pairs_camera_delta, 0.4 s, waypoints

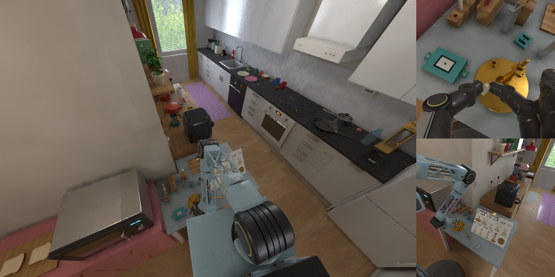R -113 567 1155, -46 17 87, 67 -58 46, 6, tips 0 -15 175, 30 102 174, 0 14 177, -30 102 174. Base. Camera 1338, 0 -68 -73

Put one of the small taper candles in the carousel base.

position x=-5 y=-1 z=+6 grip=-6 thumb thumb_x=+0 thumb_y=+12 thumb_z=-5 index index_x=+0 index_y=+6 index_z=-4 middle middle_x=+0 middle_y=-17 middle_z=-7 ring ring_x=+0 ring_y=+6 ring_z=-4 | base forward=+1 left=+0 turn_left=+0.0
